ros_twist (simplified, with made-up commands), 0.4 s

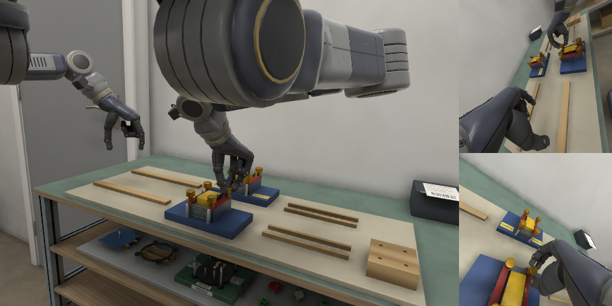R 433 -29 91, 0 0 -100, 97 -24 0, 15, tips 10 32 124, 24 61 124, 6 63 125, -10 43 56, -22 42 51. L 435 299 144, 0 -1 -100, -64 77 0, 46, tips 15 -5 125, 15 -88 126, 7 -43 74, -10 -40 66, -22 -39 60. Base. Camera -157 -336 329, 86 45 -23, 47 -88 4

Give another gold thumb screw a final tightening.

right_twist: {linear: {x: 0.000, y: -0.001, z: -0.001}, angular: {x: -0.01, y: 0.00, z: 1.44}}
right_gripper: {position: 0.019}
right_thumb: {thumb_x: 0.006, thumb_y: -0.007, thumb_z: 0.000}
right_index: {index_x: 0.000, index_y: 0.004, index_z: 0.000}
right_middle: {middle_x: -0.001, middle_y: 0.004, middle_z: 0.000}
right_ring: {ring_x: 0.000, ring_y: -0.003, ring_z: 0.009}
right_little: {little_x: 0.000, little_y: -0.003, little_z: 0.007}
left_twist: {linear: {x: 0.000, y: 0.000, z: 0.000}, angular: {x: 0.00, y: 0.00, z: 0.00}}
left_gripper: {position: 0.045}
left_thumb: {thumb_x: 0.000, thumb_y: 0.000, thumb_z: 0.000}
left_index: {index_x: 0.000, index_y: 0.000, index_z: 0.000}
left_middle: {middle_x: 0.000, middle_y: 0.000, middle_z: 0.000}
left_ring: {ring_x: 0.000, ring_y: 0.000, ring_z: 0.000}
left_little: {little_x: 0.000, little_y: 0.000, little_z: 0.000}
cmd_vel: {linear: {x: 0.000, y: 0.000}, angular: {z: 0.000}}
